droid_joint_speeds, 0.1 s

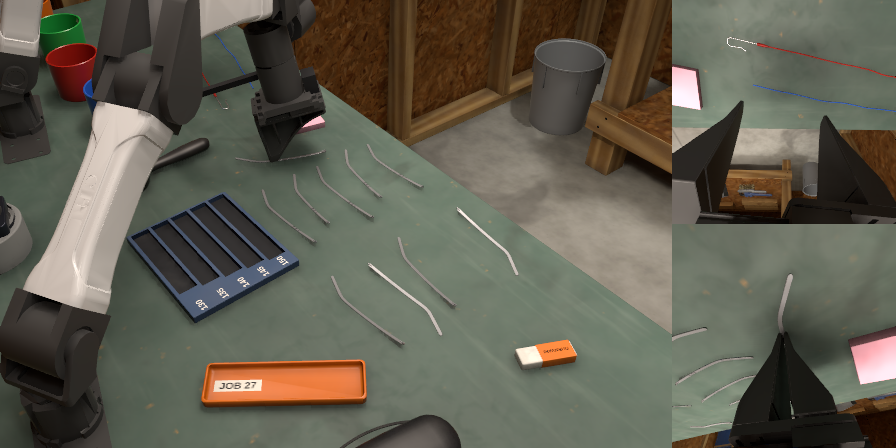R joints 44 55 48 75 101 58, 400 31 813, 16 -11 -98, 25 97 -7, 3. L joints 0 23 73 81 90 1, 400 296 934, 4 0 -100, -1 100 0, 75. Camera 168 -777 1402, 28 70 -66, 92 -40 -3

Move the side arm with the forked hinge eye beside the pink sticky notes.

[0.00, 0.00, 0.00, 0.00, 0.00, 0.00, 1.00, 0.00, 0.00, 0.00, 0.00, 0.00, 0.00, 0.00]
